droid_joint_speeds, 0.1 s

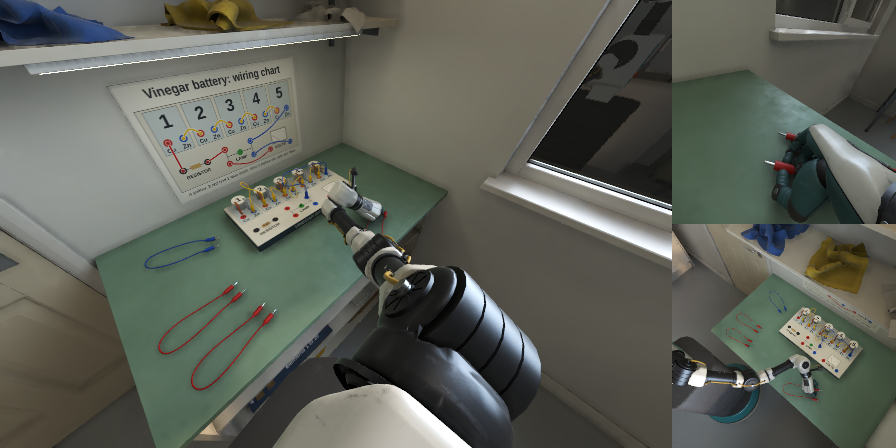R joints 29 35 46 -14 -90 147, 367 -694 846, 20 -45 -87, -92 -40 0, 0, tips 19 35 105, 19 57 107, 7 44 64, -9 40 58, -21 41 53. Torso joints 380. Base. Head -50 45. Camera 52 -68 1483, 44 -54 -72, -77 -64 1

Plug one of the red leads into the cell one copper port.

[-0.06, 0.08, 0.29, 0.07, -0.24, -0.22, 1.00, 0.000, -0.014, 0.014, 0.000, 0.000, 0.000, 0.000, 0.000, 0.000, 0.000, 0.000, 0.000, -0.002, 0.006, -0.010, 0.000, 0.000, 0.000, 0.00, 0.00, 0.00]
